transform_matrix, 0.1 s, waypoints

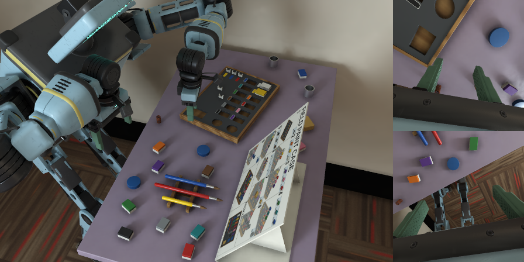R 341 -132 234, 0 0 -100, 0 -100 0, 110. L 402 170 104, 0 0 -100, 39 -92 0, 53. Base. Camera 974 -687 1060, -38 59 -71, 84 54 -1
right matrix: 1.000 0.000 0.000 0.341 0.000 -1.000 -0.001 -0.132 0.000 0.001 -1.000 0.234; gripper: 0.110
left matrix: 0.921 0.389 0.002 0.402 0.389 -0.921 0.003 0.170 0.003 -0.002 -1.000 0.104; gripper: 0.053
base: 0.000 0.000 0.000

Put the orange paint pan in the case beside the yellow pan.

right matrix: 1.000 0.000 0.000 0.341 0.000 -1.000 0.000 -0.132 0.000 0.000 -1.000 0.234
left matrix: 0.987 0.163 -0.004 0.377 0.163 -0.987 0.003 0.106 -0.004 -0.004 -1.000 0.103
